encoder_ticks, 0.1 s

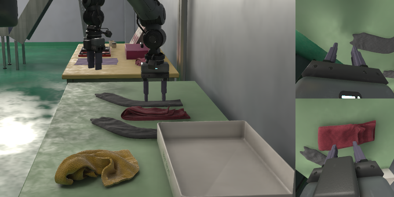R joints 96 29 -123 86 -60 7 74, 531 -207 873, 1 0 -100, 96 -27 1, 51. L joints 105 43 -125 115 -63 0 -1, 421 237 917, 0 0 -100, 35 -94 0, 44. Torso joints 437. Base. Camera -27 -1698 1260, 33 91 -24, 94 -34 0
3137,2373,651,3028,1364,2123,2888,51,3247,2539,620,3360,1331,2048,2037,44,437,0,0,2048

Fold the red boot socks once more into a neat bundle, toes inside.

3170,2432,650,3161,1352,2088,2954,60,3241,2537,618,3355,1335,2043,2035,44,442,0,0,2048
